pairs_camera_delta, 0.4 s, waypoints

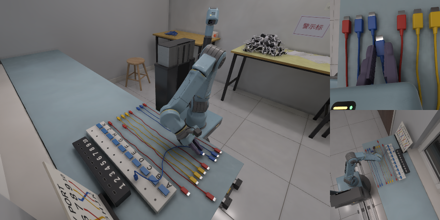R 141 177 643, 63 78 1, -58 48 -66, 15. Base. Camera 555, 2 -80 -60

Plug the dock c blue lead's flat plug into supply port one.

position x=-62 y=-17 z=-57 rotation rx=-1.6 ry=-24.5 rz=+8.4 grip=-15 | base forward=+0 left=+0 turn_left=+0.0
